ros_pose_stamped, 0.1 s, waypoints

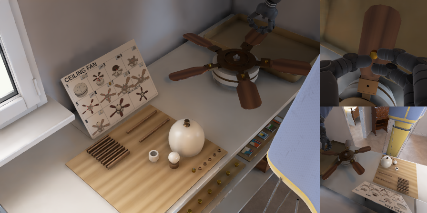R 960 -628 966, 32 -2 -95, -81 -52 -27, 3, tips 0 -15 160, 15 15 161, -15 7 158. Base. Camera -250 747 1996, 64 -39 -66, -55 -84 -3
pose: {position: {x: 0.9595, y: -0.6276, z: 0.9660}, orientation: {x: -0.858, y: 0.487, z: -0.148, w: 0.071}}
gripper: {position: 0.0033}
thumb: {thumb_x: 0.0000, thumb_y: -0.0151, thumb_z: 0.1596}
index: {index_x: 0.0152, index_y: 0.0149, index_z: 0.1610}
middle: {middle_x: -0.0152, middle_y: 0.0065, middle_z: 0.1584}
base: {forward: 0.0000, left: 0.0000, turn_left: 0.000}

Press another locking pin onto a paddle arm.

pose: {position: {x: 0.9244, y: -0.5525, z: 0.9637}, orientation: {x: -0.870, y: 0.473, z: -0.114, w: 0.080}}
gripper: {position: 0.0000}
thumb: {thumb_x: 0.0000, thumb_y: -0.0109, thumb_z: 0.1575}
index: {index_x: 0.0152, index_y: 0.0074, index_z: 0.1571}
middle: {middle_x: -0.0152, middle_y: 0.0076, middle_z: 0.1585}
base: {forward: 0.0002, left: -0.0006, turn_left: 0.000}
